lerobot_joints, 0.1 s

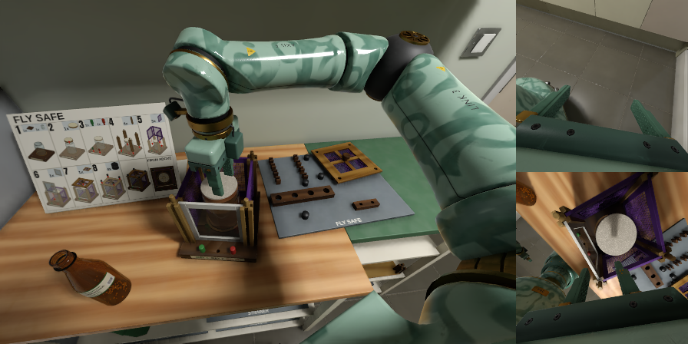R joints 111 30 -91 110 -116 113 -5, 429 -98 1058, 1 -2 -100, 74 -67 2, 46. L joints -5 26 -55 40 70 -64 17, -97 336 468, -71 -1 -71, 12 98 -13, 110. Torso joints 311. Base. Head -27 44. Camera 150 -37 1350, 64 -32 -70, -45 -89 0
{"right_j1.pos": 110.8, "right_j2.pos": 29.9, "right_j3.pos": -90.7, "right_j4.pos": 110.0, "right_j5.pos": -115.7, "right_j6.pos": 113.1, "right_j7.pos": -4.9, "right_grip.pos": 42, "left_j1.pos": -5.0, "left_j2.pos": 25.5, "left_j3.pos": -54.7, "left_j4.pos": 40.1, "left_j5.pos": 69.9, "left_j6.pos": -63.7, "left_j7.pos": 17.2, "left_grip.pos": 100, "t1.pos": 311.1, "forward.pos": 0.0, "left.pos": 0.0, "turn_left.pos": 0.0, "pan.pos": -26.6, "tilt.pos": 44.3}

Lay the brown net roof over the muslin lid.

{"right_j1.pos": 112.3, "right_j2.pos": 34.0, "right_j3.pos": -91.5, "right_j4.pos": 110.5, "right_j5.pos": -116.6, "right_j6.pos": 115.6, "right_j7.pos": -0.3, "right_grip.pos": 42, "left_j1.pos": -5.1, "left_j2.pos": 25.6, "left_j3.pos": -54.7, "left_j4.pos": 40.2, "left_j5.pos": 69.9, "left_j6.pos": -63.7, "left_j7.pos": 17.3, "left_grip.pos": 100, "t1.pos": 311.0, "forward.pos": 0.1, "left.pos": 0.0, "turn_left.pos": 0.0, "pan.pos": -26.6, "tilt.pos": 44.3}
